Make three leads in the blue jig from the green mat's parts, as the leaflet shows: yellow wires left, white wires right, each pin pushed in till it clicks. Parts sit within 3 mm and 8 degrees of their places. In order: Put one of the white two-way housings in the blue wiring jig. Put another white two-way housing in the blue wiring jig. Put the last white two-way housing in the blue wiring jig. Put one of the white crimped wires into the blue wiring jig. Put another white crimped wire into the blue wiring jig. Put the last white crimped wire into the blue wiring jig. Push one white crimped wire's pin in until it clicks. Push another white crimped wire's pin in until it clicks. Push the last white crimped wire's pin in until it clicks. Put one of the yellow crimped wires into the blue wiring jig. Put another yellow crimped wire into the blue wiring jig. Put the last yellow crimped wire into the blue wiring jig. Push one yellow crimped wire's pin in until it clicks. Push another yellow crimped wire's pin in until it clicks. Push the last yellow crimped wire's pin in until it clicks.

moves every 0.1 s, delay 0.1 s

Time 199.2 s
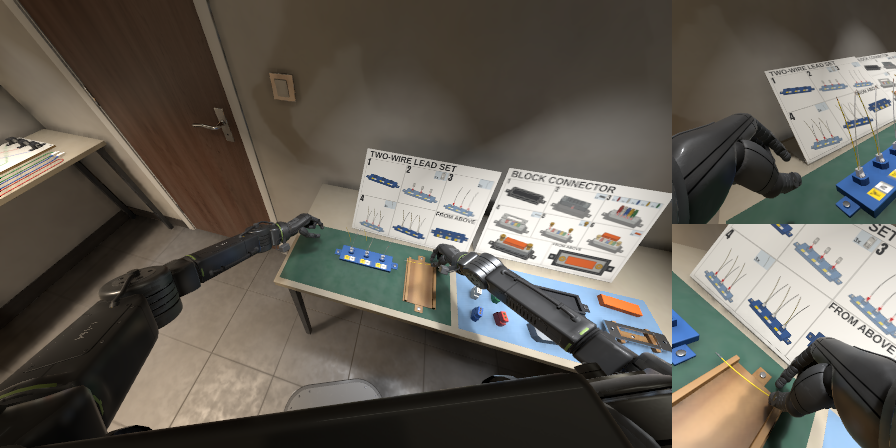C550 R583665345480597512508490599001t513530605i514549605m505537562r491534555l482533550e614597251 L488649366568573510460548422008t513476605i513446605m505463562r492466555l482467550e419595287

R498510499
R499508499
hold
hold
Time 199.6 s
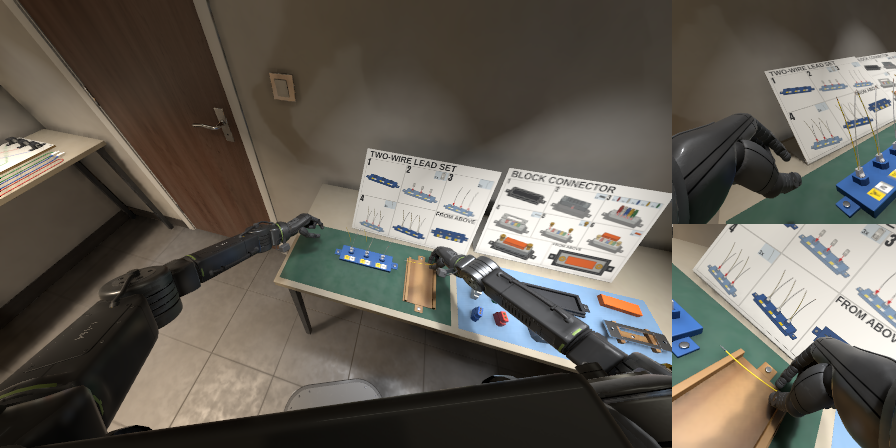C550 R583668345480597511508490599001t513530605i514549605m505537562r491534555l482533550e613598251 L488649366568573510460548422008t513476605i513446605m505463562r492466555l482467550e419595287

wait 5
R498499499
hold
hold
hold
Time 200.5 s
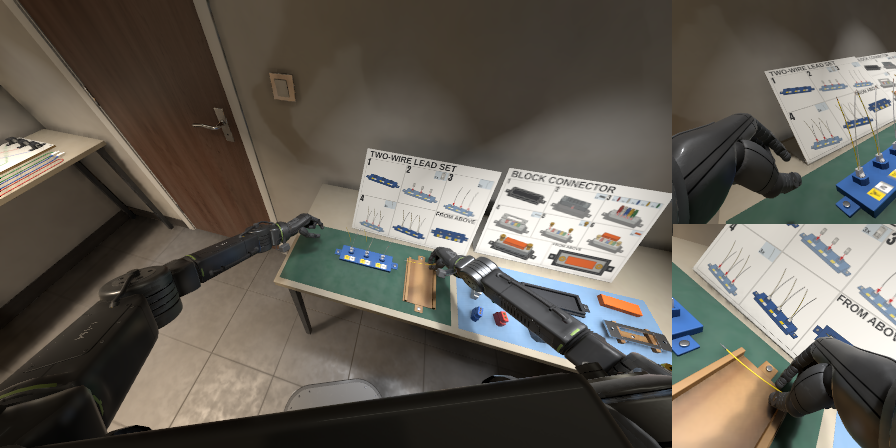C550 R582669345480597512508490599001t513530605i514549605m505537562r491534555l482533550e612599251 L488649366568573510460548422008t513476605i513446605m505463562r492466555l482467550e419595287

hold
Rt500506500i500495500
hold
Rt500506500i501494500
Rt500502499i501497499
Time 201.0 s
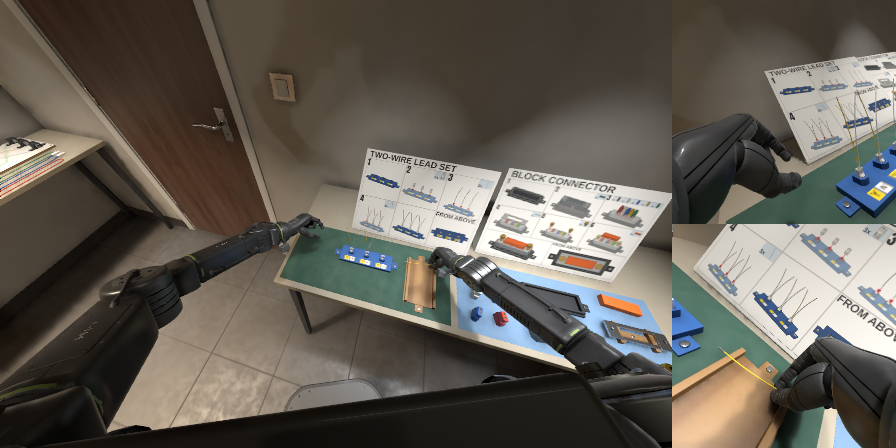C550 R582668345480597512508490599000t513534605i514546606m505537562r491534555l482533550e612599251 L488649366568573510460548422008t513476605i513446605m505463562r492466555l482467550e419595287

Rm500500499r500500499l501500499
Ri500499499
hold
Rm500500499l500500499
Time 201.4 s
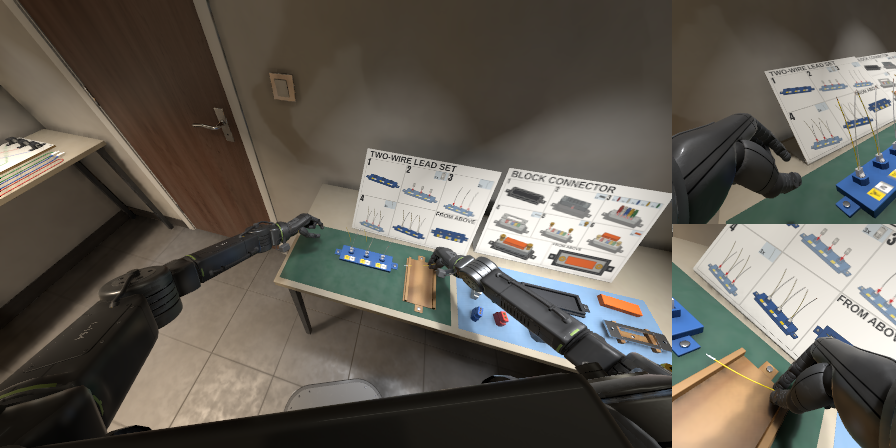C550 R582668345480597512508490599000t512532605i514543605m505537561r491534555l482533549e612599251 L488649366568573510460548422008t513476605i513446605m505463562r492466555l482467550e419595287

Rt501504499r500500499
hold
hold
R500495499
R500491499
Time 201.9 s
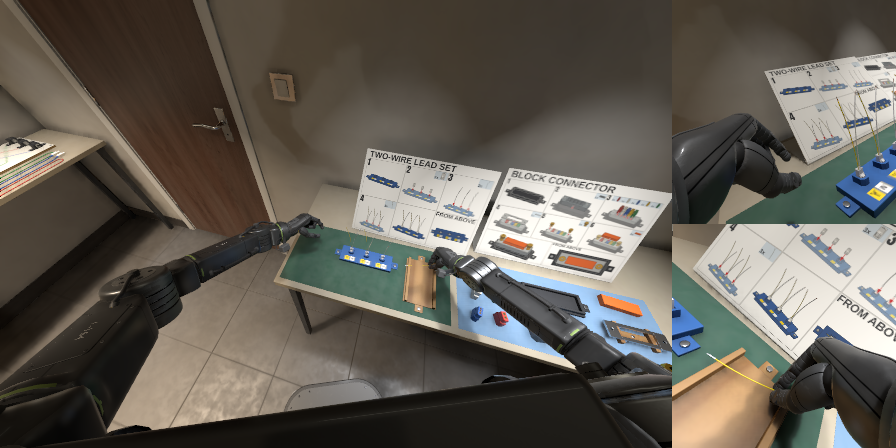C550 R582668345480597512508490599000t513532605i514543605m505537561r491534554l482533549e612599251 L488649366568573510460548422008t513476605i513446605m505463562r492466555l482467550e419595287

R500487499
R499485499
R499487499
hold
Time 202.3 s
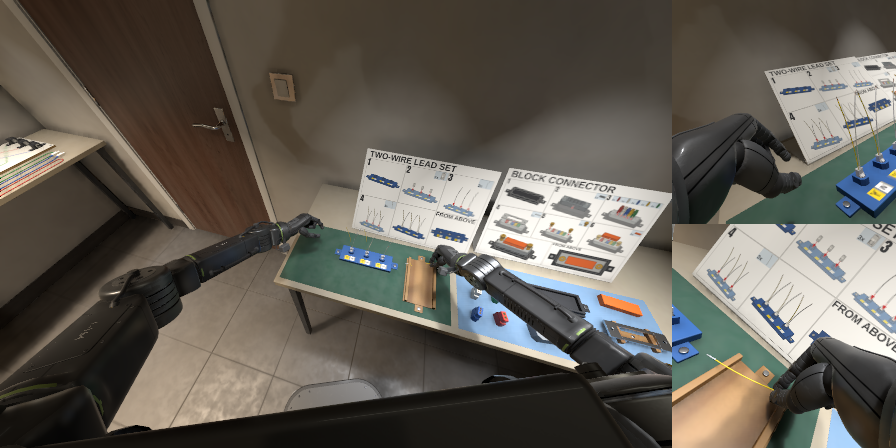C550 R582665345480597512508490599000t513532605i514543605m505537561r491534554l482533549e614597251 L488649366568573510460548422008t513476605i513446605m505463562r492466555l482467550e419595287

hold
hold
hold
R494493498503496497500
R488487497506491493500
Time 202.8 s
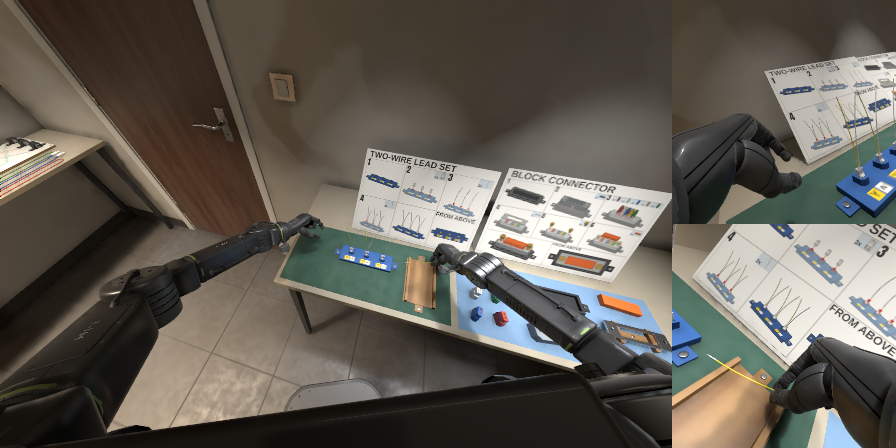C550 R582664345480597512508490599000t513532605i514543605m505537561r491534554l482533549e614596251 L488649366568573510460548422008t513476605i513446605m505463562r492466555l482467550e419595287

R480478497509483488500
R473471496512477484500
R468467496515473480500e508488503
R465467496517472479500
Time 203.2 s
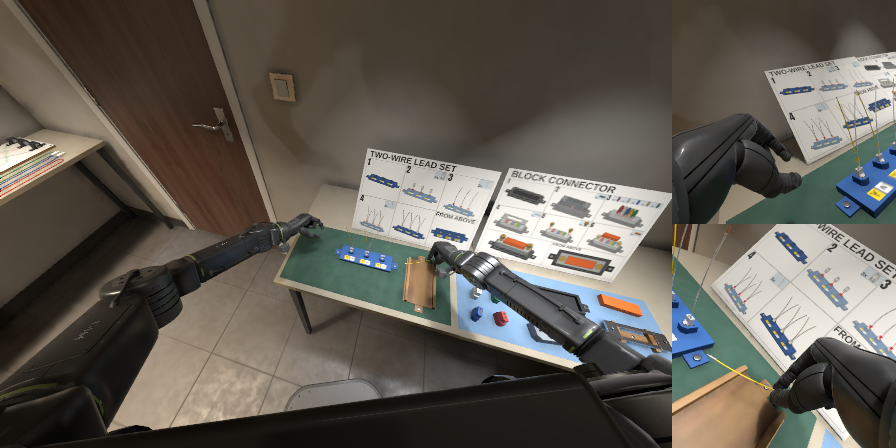C550 R578659345488598517493482598000t513532605i514543605m505537561r491534554l482533549e616595250 L488649366568573510460548422008t513476605i513446605m505463562r492466555l482467550e419595287

R464469496518472478500
R464471496519473478500
R464474495520474478500
R464477495521475477500
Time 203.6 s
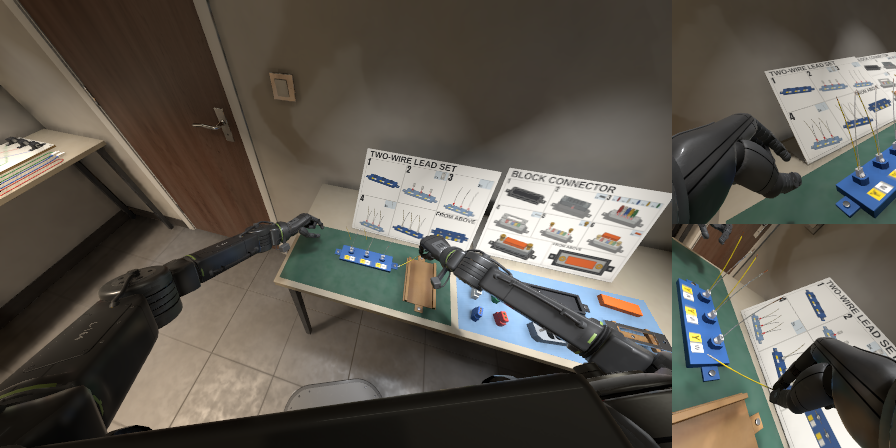C550 R567648344505593536456470584000t513532605i514543605m505537561r491534554l482533549e617593251 L488649366568573510460548422008t513476605i513446605m505463562r492466555l482467550e419595287

R464480495522476477500
R464482495522477477500
R464486495523478476500
R464488496524480476500
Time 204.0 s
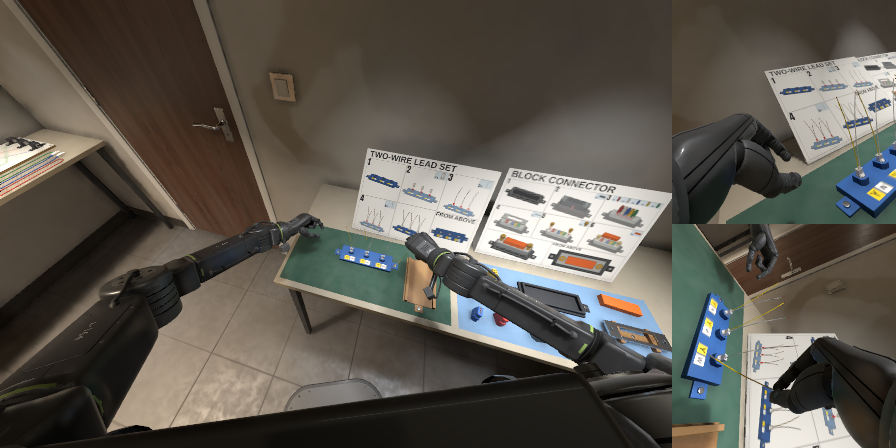C550 R557642344514582556431467565000t513532605i514543605m505537561r491534554l482533549e616595250 L488649366568573510460548422008t513476605i513446605m505463562r492466555l482467550e419595287

R465492496525482476500
R466494495526483475500
R467498495526485474500
R468501495526488474500
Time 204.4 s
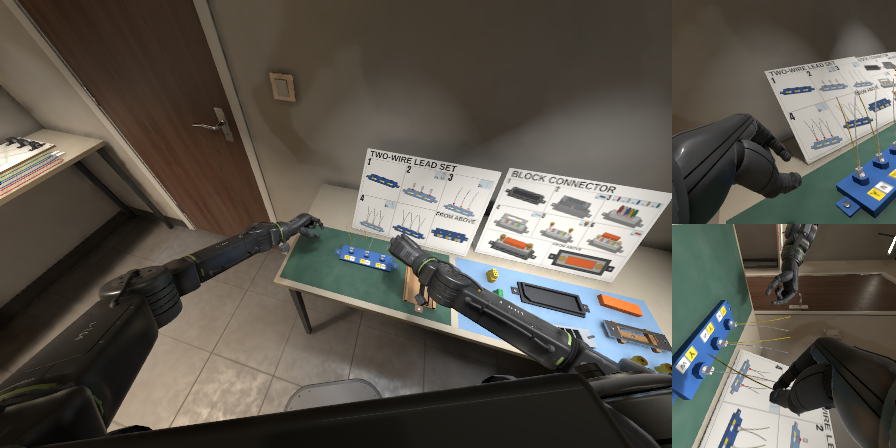C550 R546638344519556580411476538000t513532605i514543605m505537561r491534554l482533549e609603248 L488649366568573510460548422008t513476605i513446605m505463562r492466555l482467550e419594287

R472504497524491475500
R477506500521493477500
R487507507515496483500
R497508514509498489500
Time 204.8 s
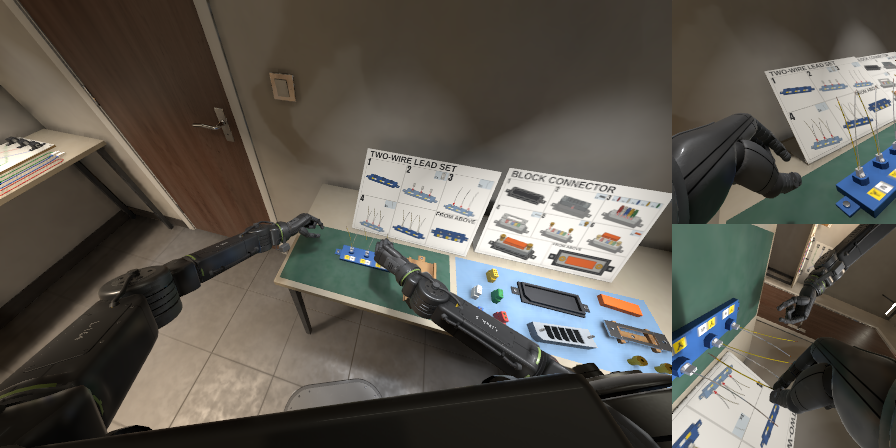C550 R538638344522532592404491526000t513532605i514543606m505537561r491534554l482533549e603610246 L488649366568573510460548422008t513476605i513446605m505463562r492466555l482467550e419594287

R504507518505499495500
R507506517
R506503511
hold
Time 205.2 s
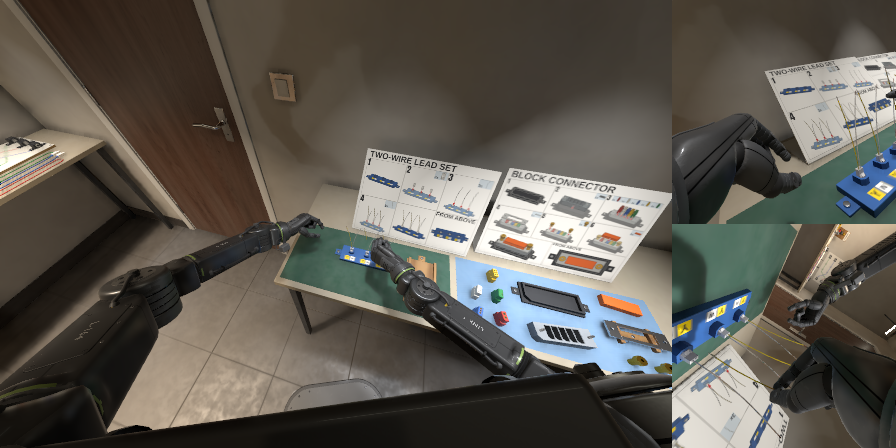C550 R538640349522522595403498523000t513532605i514544606m505537561r491534554l482533549e598613247 L488649366568573510460548422008t513476605i513446605m505463562r492466555l482467550e419595287

R501500501
hold
hold
hold
hold
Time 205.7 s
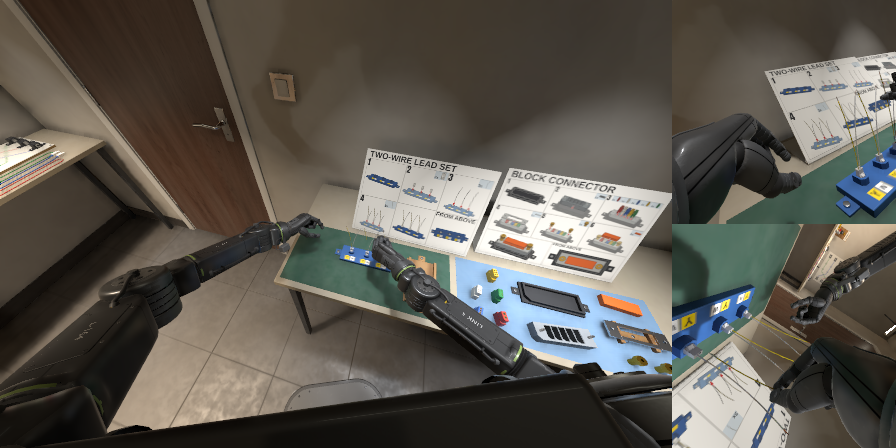C550 R539641350522522595403498523000t513533605i514544606m505537561r491534554l482533549e598613247 L488649366568573510460548422008t513476605i513446605m505463562r492466555l482467550e419595287

R500501499500504498500
R500503500500508497500e494503504
R500503500500509497500
R500503500501508498500
hold
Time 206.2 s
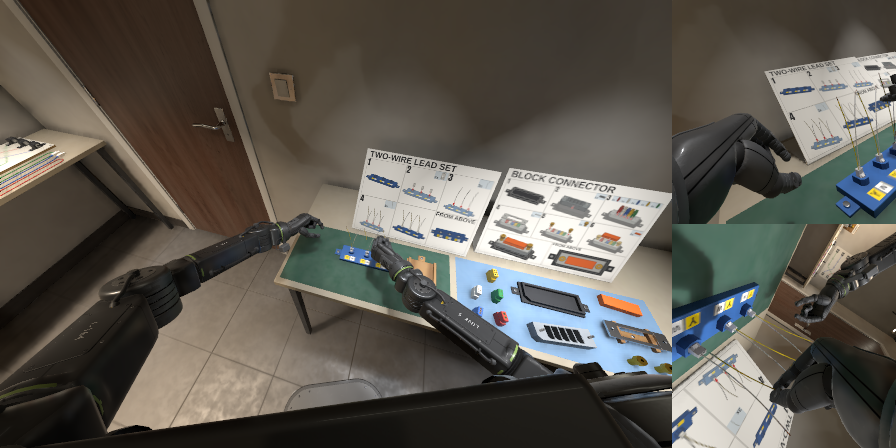C550 R539642351528521594404500529000t513533605i514544606m505537561r491534554l482533549e597614248 L488649366568573510460548422008t513476605i513446605m505463562r492466555l482467550e419595287

R500501499500503499500
hold
R500499499
hold
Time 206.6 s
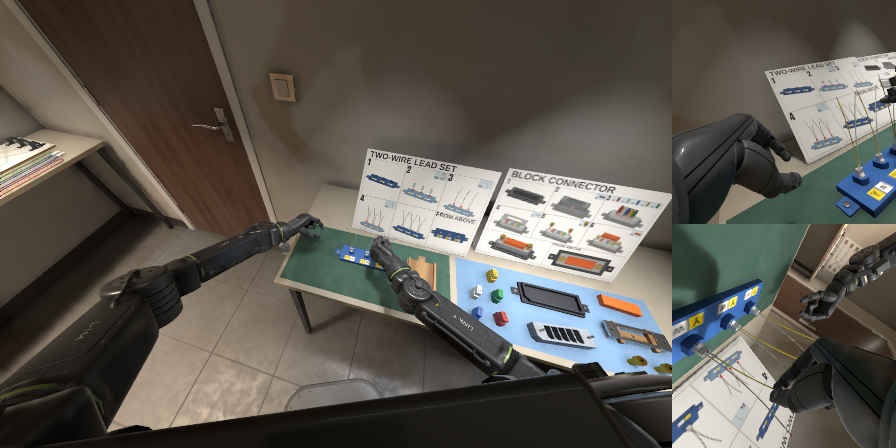C550 R539642351533521592406501533000t513533605i514544606m505537561r491534554l482533549e595615248 L488649366568573510460548422008t513476605i513446605m505463562r492466555l482467550e419595287

hold
R500500499
R500501498501499501500
R500503498
R500504498
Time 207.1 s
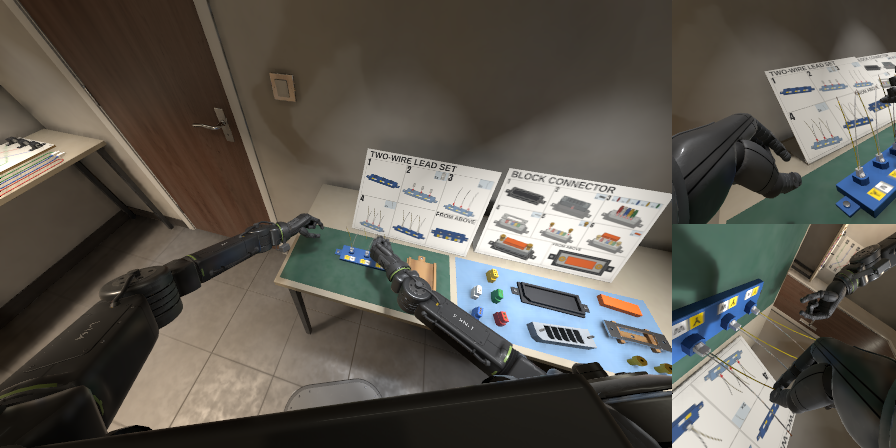C550 R540643350532521592406501533000t513533605i514544606m505537561r491534554l482533549e595615247 L488649366568573510460548422008t513476605i513446605m505463562r492466555l482467550e419595287

R499505499
R499505499
R500505499
R500504499
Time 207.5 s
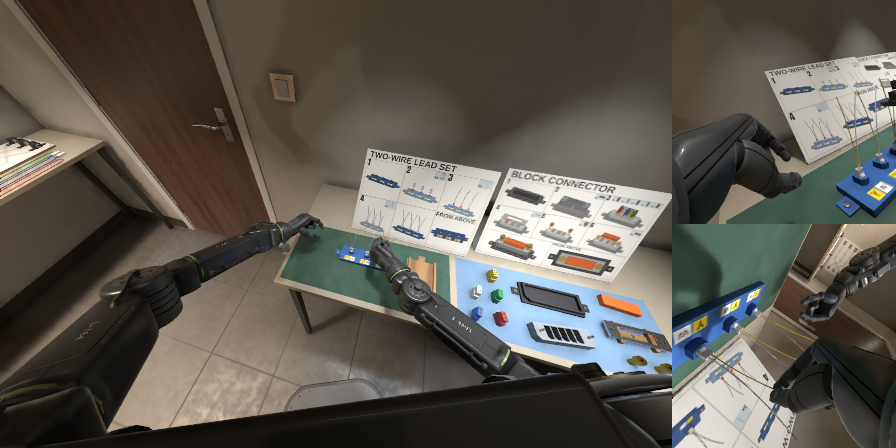C550 R539644350532520593405501532000t513533605i514544606m505537561r491534554l482533549e593616246 L488649366568573510460548422008t513476605i513446605m505463562r492466555l482467550e419595287

R500503499
hold
hold
hold
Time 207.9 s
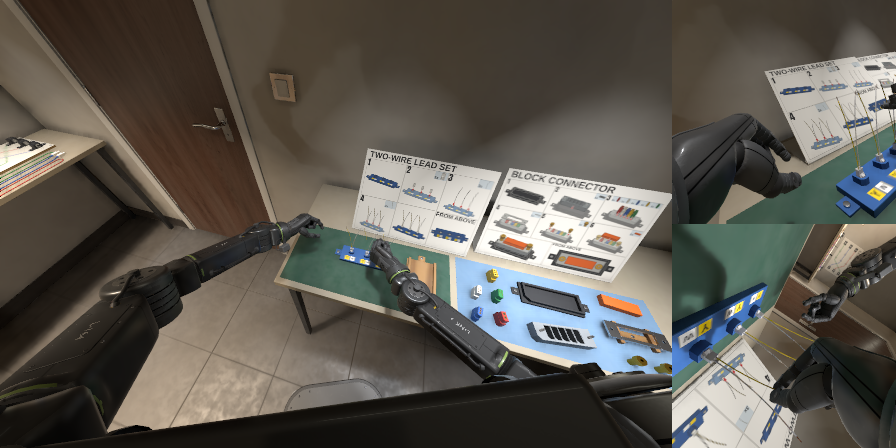C550 R539645350532520593405501533000t513533605i514544606m505537561r491534554l482533549e593617246 L488649366568573510460548422008t513476605i513446605m505463562r492466555l482467550e419595287

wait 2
Rt501502500
Rt500501500
Rt500499500i500501500
Ri500502500
Rt500498500i500503501
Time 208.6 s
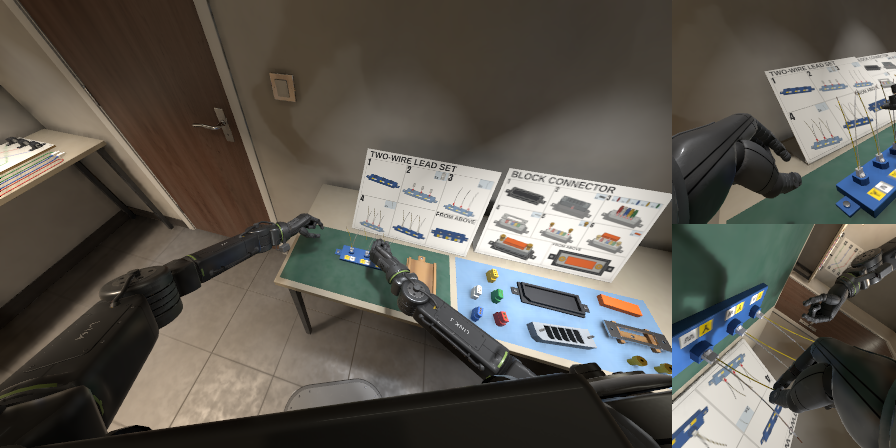C550 R539645350532520593405501533000t513531605i514543605m505537561r491534554l482533549e593617246 L488649366568573510460548422008t513476605i513446605m505463562r492466555l482467550e419595287

Rt500498500i499505501
Rt500496499i499507500
Rt500498500i499506500m500500501r500500501
Rt500500499i499504499l500500501
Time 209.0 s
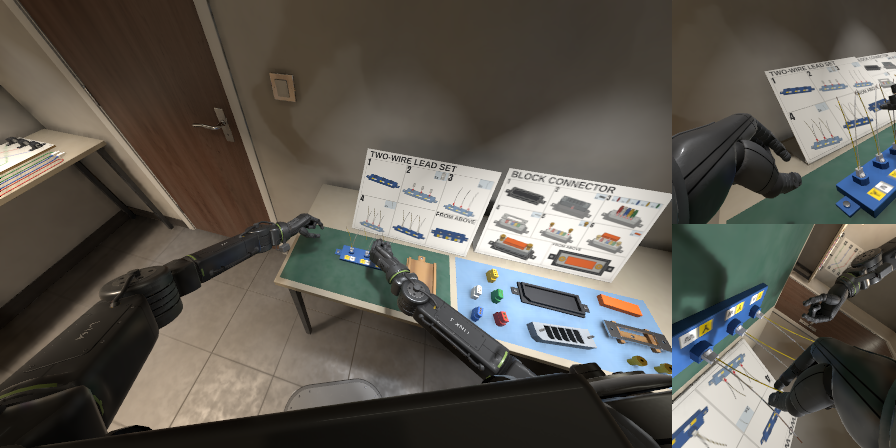C550 R539645350532520593405501533002t513528605i513548606m505537561r491534554l482533549e593617246 L488649366568573510460548422008t513476605i513446605m505463562r492466555l482467550e419595287

Rt500501500i500502500
Rm500500501r500500501
hold
Ri500499500
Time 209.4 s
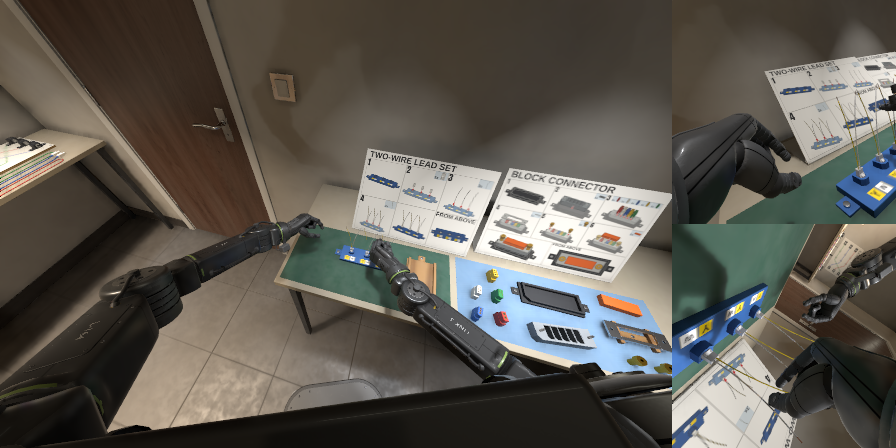C550 R539645350532520593405501533002t513529605i513550606m505537562r491534555l482533550e593617246 L488649366568573510460548422008t513476605i513446605m505463562r492466555l482467550e419595287

hold
hold
hold
hold
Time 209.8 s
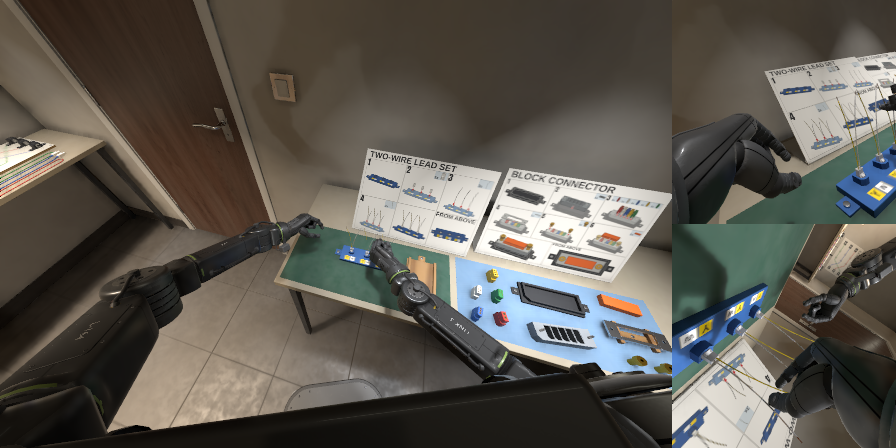C550 R539645350532520593405501533001t513529605i513549606m505537562r491534555l482533550e593617246 L488649366568573510460548422008t513476605i513446605m505463562r492466555l482467550e419595287

R499499496
R498498492
R496496486
R494495482
R494495482
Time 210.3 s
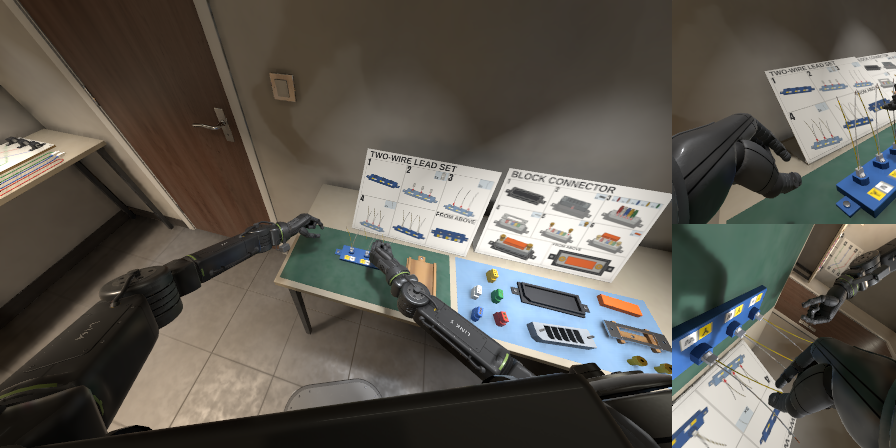C550 R539645348532520593405501532001t513529605i513549606m505537562r491534555l482533550e593617244 L488650366568573510460548422008t513476605i513446605m505463562r492466555l482467550e419595287

R495496484
R497497490
R498498494
hold
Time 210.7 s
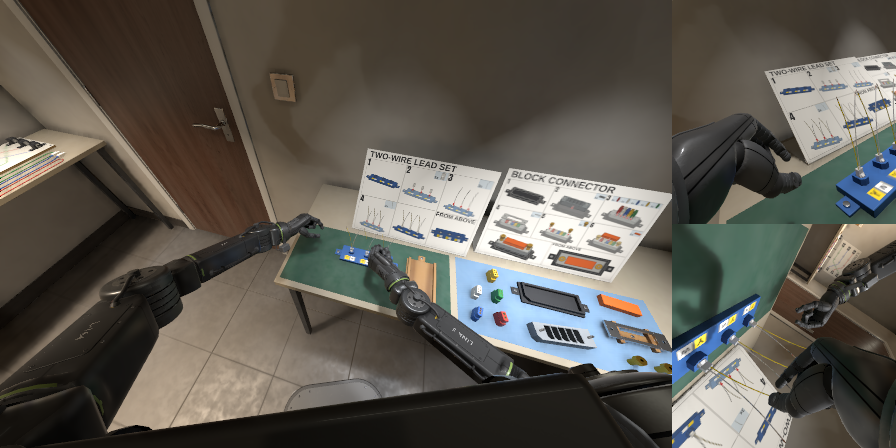C550 R537644344532520593405501533001t513529605i513549606m505537562r491534555l482533550e594616241 L488649366568573510460548422008t513476605i513446605m505463562r492466555l482467550e419595287

hold
hold
Re502499504
Re508495511
Re515490520
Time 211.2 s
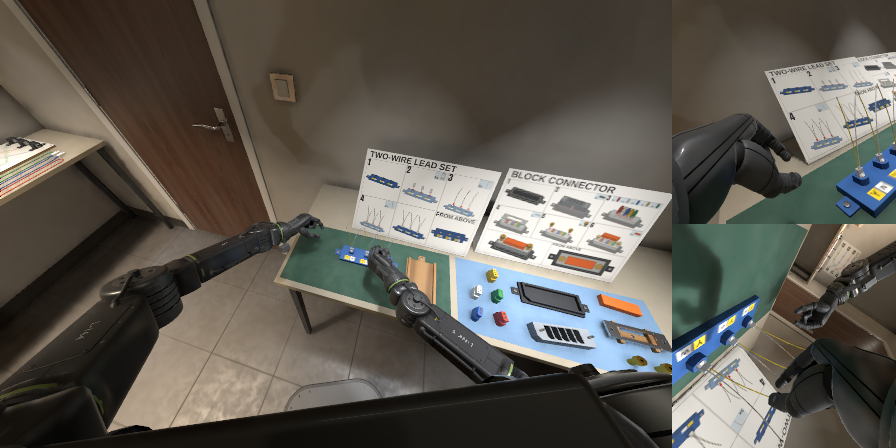C550 R537644343532520593405501533001t513529605i513549606m505537562r491534555l482533550e594616241 L488649366568573510460548422008t513476605i513446605m505463562r492466555l482467550e419595287

Re519486526
R500498500500500502500e517485526
R499494500499501507500e511490517
R497488500499502515500e504496506
